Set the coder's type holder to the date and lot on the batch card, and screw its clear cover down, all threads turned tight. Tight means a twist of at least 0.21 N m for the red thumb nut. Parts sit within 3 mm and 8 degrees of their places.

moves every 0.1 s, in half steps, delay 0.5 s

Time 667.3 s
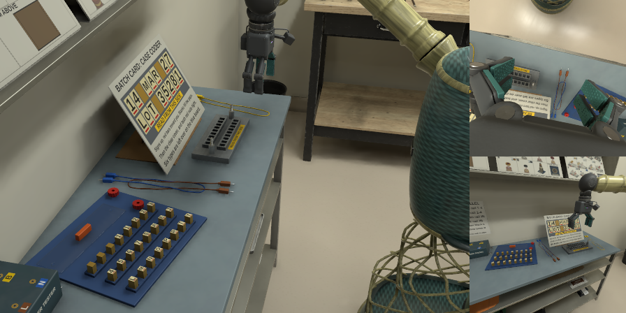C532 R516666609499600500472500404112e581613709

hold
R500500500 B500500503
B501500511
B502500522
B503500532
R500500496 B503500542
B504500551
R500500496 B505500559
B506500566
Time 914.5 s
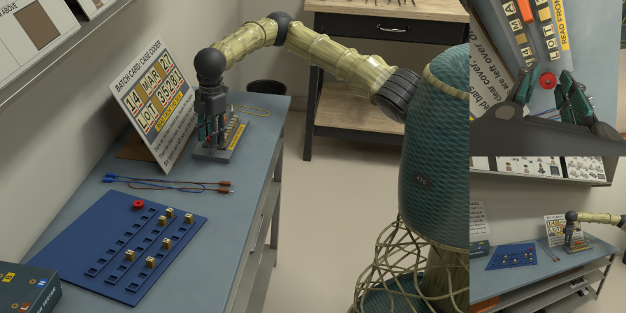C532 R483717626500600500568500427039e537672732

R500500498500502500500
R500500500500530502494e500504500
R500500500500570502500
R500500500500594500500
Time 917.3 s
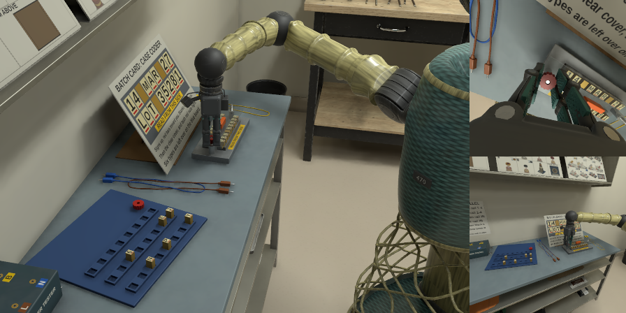C532 R484717626500600500518500598025e537672732

R500498498500598500500
R500498498502590502514
R500498498500554502500
R500498498500516500500
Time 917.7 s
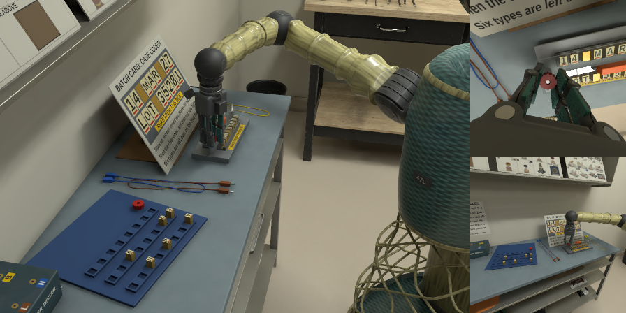C532 R483718626500600500581500559025e537671732

hold
R500500500500490500500
R502500500500452500500
R502500500500416500500
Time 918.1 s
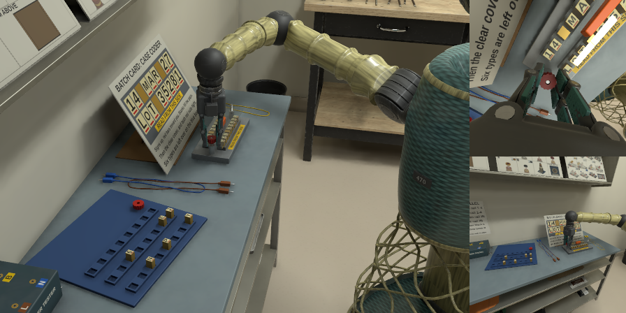C532 R483717625499600500600501502037e537672732

R502500498500400500500
R502498498500398500500
R502498500500400498500
R502498500500398498500
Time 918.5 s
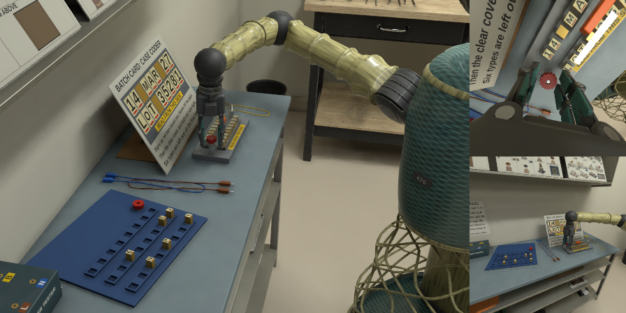C532 R483718626500600500598500517039e537672732

R502500500500398500500
R502500500500398500500
R500498500500398500500
R500498500500398500500
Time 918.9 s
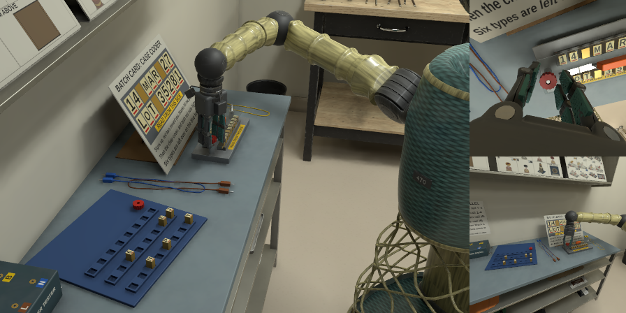C532 R484717626500600500559500581039e537672732

R502500500500398500500
R502500500500398500500
R500498500500400500500
R500498498500398498500
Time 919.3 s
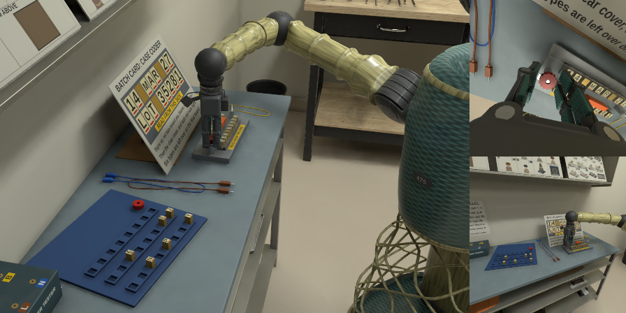C532 R484717626500600500485500599039e537672732

R500500498500398498500
R500500500500400500500e498506498
R500498500500400500500
R500498500500398500500
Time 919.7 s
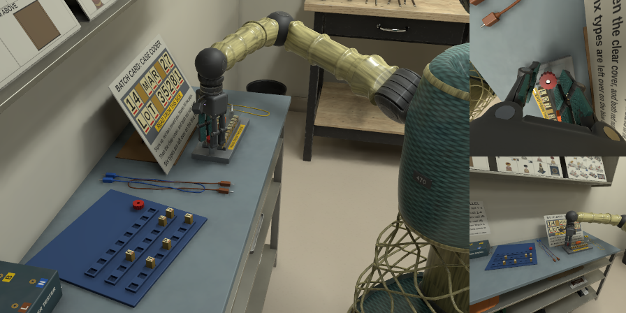C532 R484718626500600500420500559039e538672732

R500498498500398500500
R500500498500398500500
R500500498500400500500
R500498498500400500500
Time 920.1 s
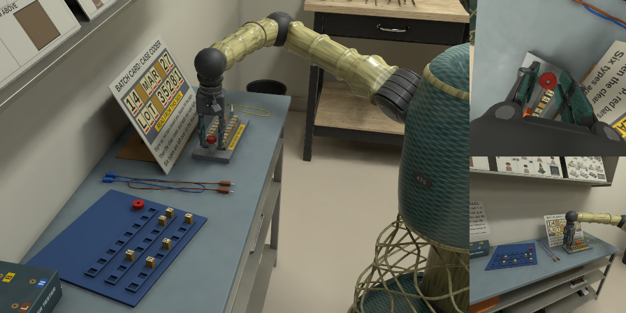C532 R484718626500600500401500486039e537673732

R500498498500398498500
R500498498500398498500
R500500500500398500500
R502500500500400500500
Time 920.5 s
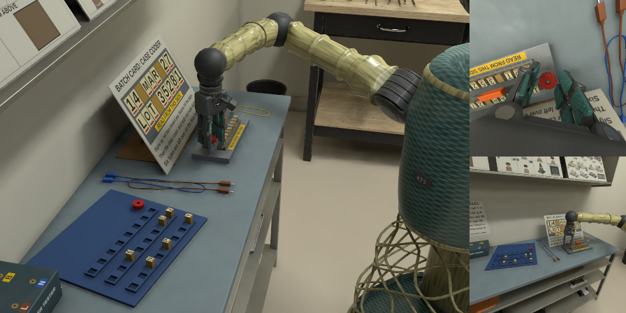C532 R483718626500600500439500420039e537673732

R502498498500402500500
R500498498500432500500
hold
hold
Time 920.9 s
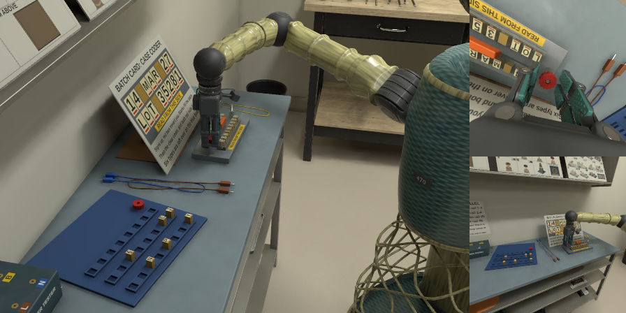C532 R483718626500600500513500401039e537673732

hold
R502500498500500500482
hold
hold
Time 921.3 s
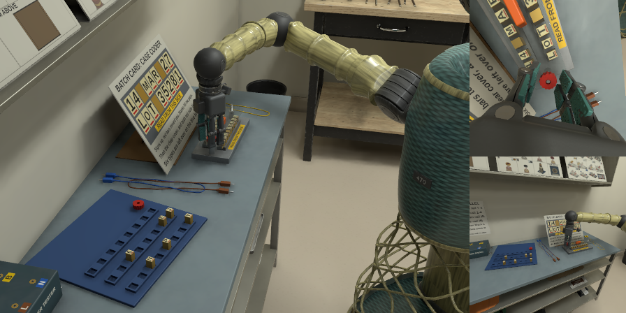C532 R483717626500600500559500419039e537673732

hold
R500498500500516500500
R500498500502554502494
R500498500502586502500
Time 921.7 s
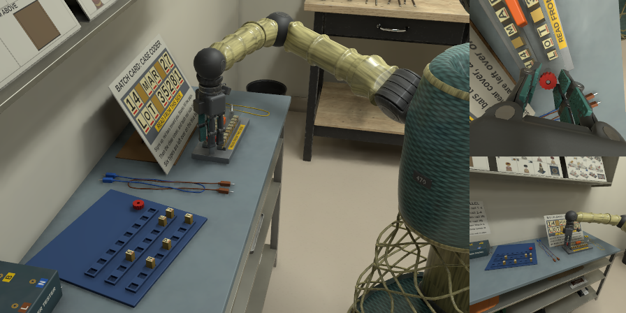C532 R483718626500600500559500419025e537673732

R500498500500598500500
R500498500500600502500
R500498500500600502500
R502498500500598500500e500510502
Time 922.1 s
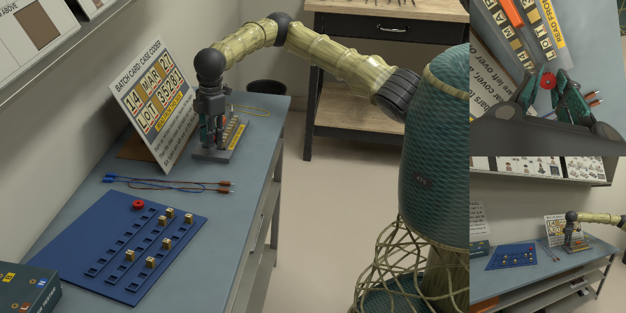C532 R483718626500600500543500410025e537673732

R502498500500598500500
R502498500500600502500
R502498500502600502500
R502498500500600500500
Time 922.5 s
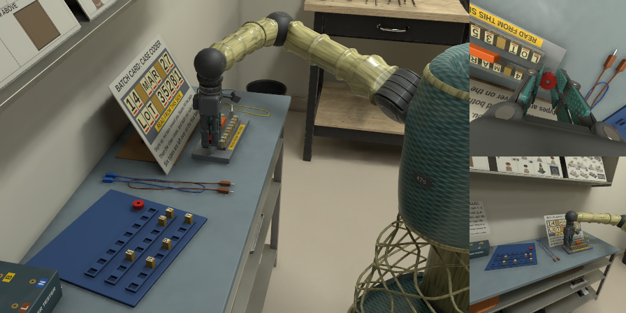C532 R483718626500600500469500405025e537673732

R502498500500598500500
R502498500500598500500
R502498500500600502500
R502498500502600502500
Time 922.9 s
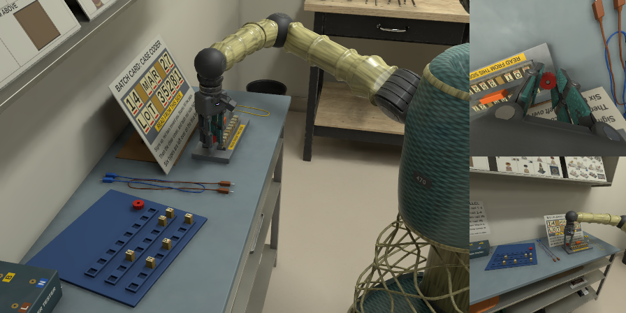C532 R483718626500600500412500453025e537673732

R502498500500598500500
R502498498500598502500
R502498498502598502500
R502498498500598500500
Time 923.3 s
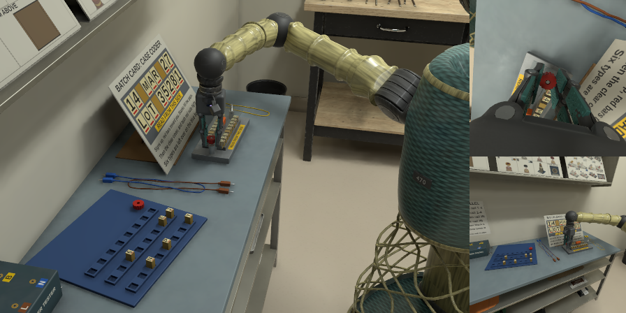C532 R483718626500600500404500527025e537673732

R502498498500600500500
R502498498502598502500
R502498498502600502500
R502498498500600500500
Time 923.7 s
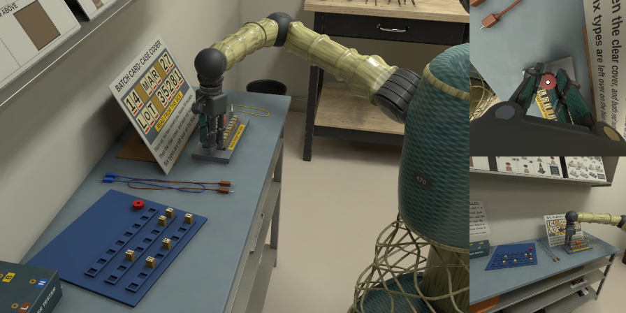C532 R484718626500600500448500585025e537673732

R500498498500598500500
R500498498500598500500
R500498498500600502500
R500498498502600502500
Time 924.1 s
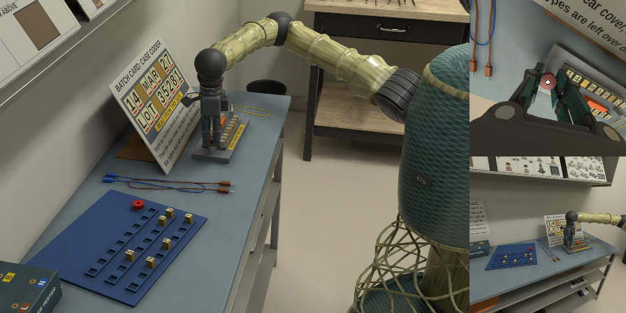C532 R484718626500600500522500598025e537672732

R500498498500598500500
R500498498500598500514
R500498500500570500500
hold
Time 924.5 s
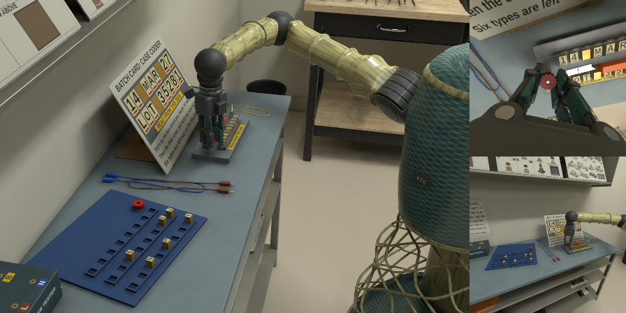C532 R483718626500600500583500555025e537672732

R500498500500506500500
hold
hold
hold
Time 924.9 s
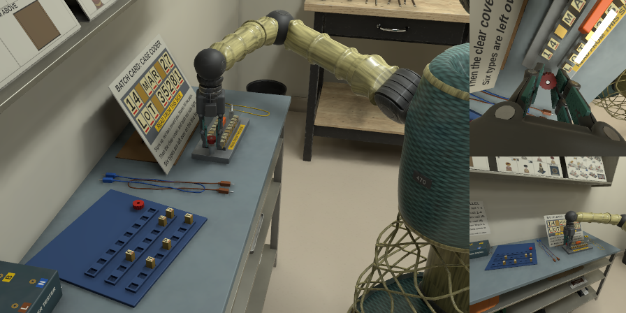C532 R483718626500600500600500492025e537671732

hold
R502500498500498500500
R502500498500468500500
R502498498500428500500e498508500
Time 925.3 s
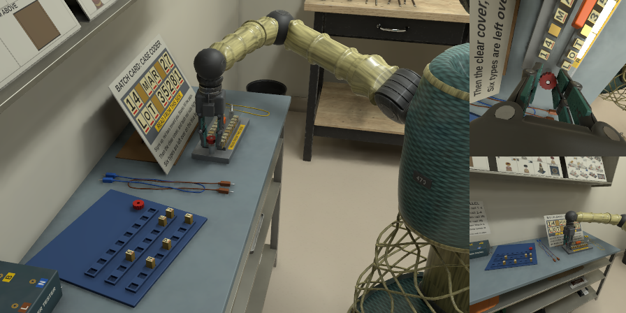C532 R483718626500600500599500489039e537671732

R502498498500408500500
R502500500500402500500
R502498500500400500500
R502498500500402500500
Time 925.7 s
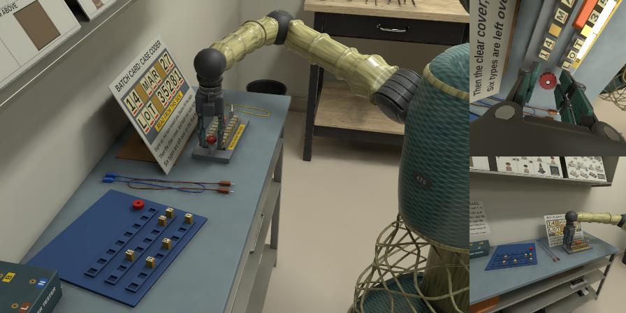C532 R483718626500600500600500500039e537671732

R500500498500402500500
R500500498500402500500
R502500500500402500500
R502498500500402500500
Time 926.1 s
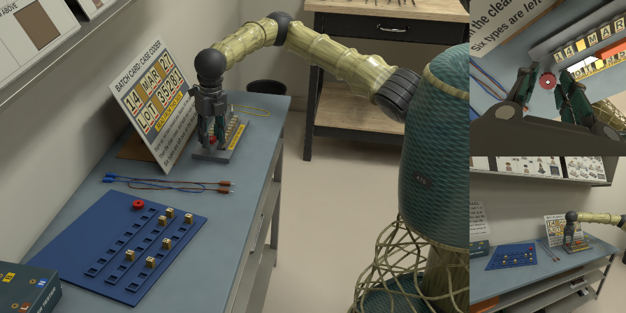C532 R484718626500600500575500567039e537672732

R502498500500400500500
R500498500500400498500
R500500500500402498500
R500500500500400500500
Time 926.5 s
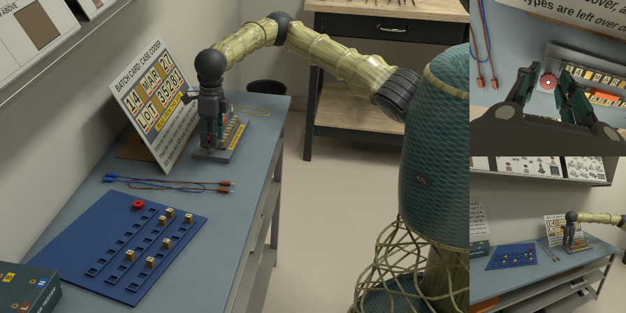C532 R484718626500600500508500600039e537673732

R502498500500402500500
R502498500500402500500
R500500498500402500500
R500500500500400500500
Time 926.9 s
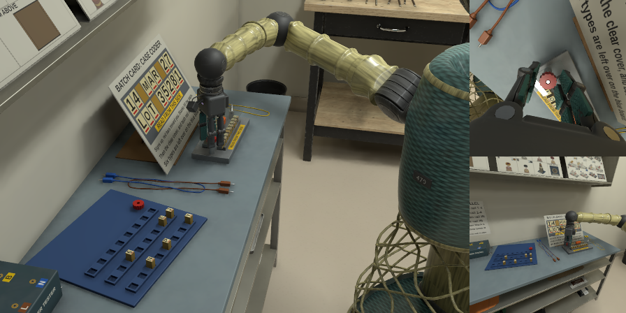C532 R484718626500600500437500578039e537673732

R500498500500400500500
R500498498500400500500
R500500498500402498500
R500500498502402498500
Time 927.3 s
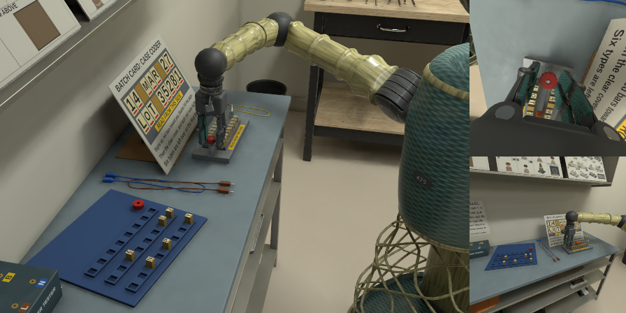C532 R484718626500600500401500513039e537673732

R500498500500402500500
R500498498500400500500
R500498498500402500500
R500500498500402500500
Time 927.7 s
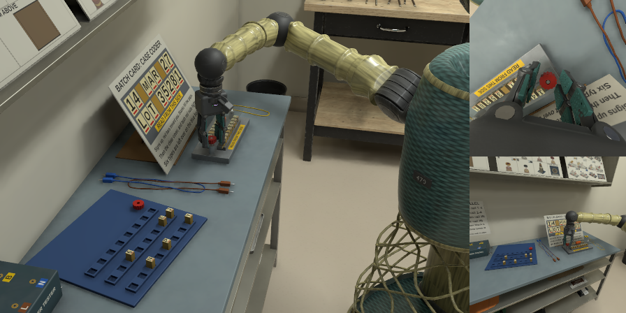C532 R483718626500600500419500441039e537673732

R502500500500402500500
R502498500500400500500
R500498498500410500500
R500500498500448500500
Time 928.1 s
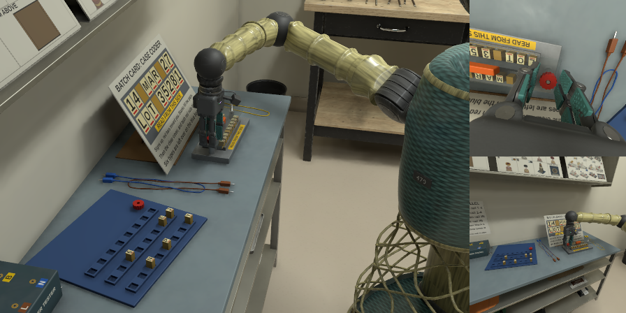C532 R483718626500600500483500402039e537672732

hold
hold
R502498498502500500482
hold
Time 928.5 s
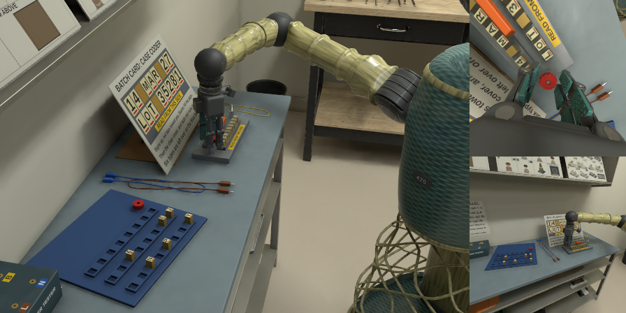C532 R483718626500600500553500415039e537673732

hold
hold
Re500508502
R500500500500528500494
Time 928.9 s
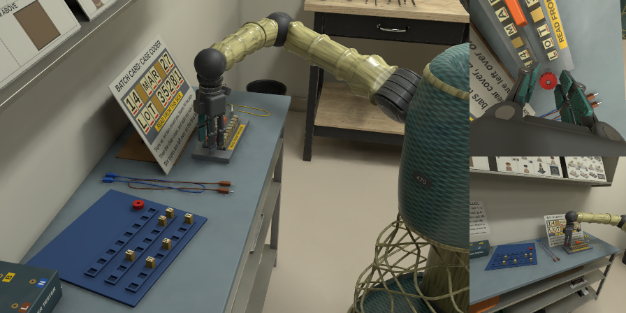C532 R483718626500600500559500419034e537673732

R500500500500568500500
R500500500500592500500
R500500500500598502500
R500500500500600502500
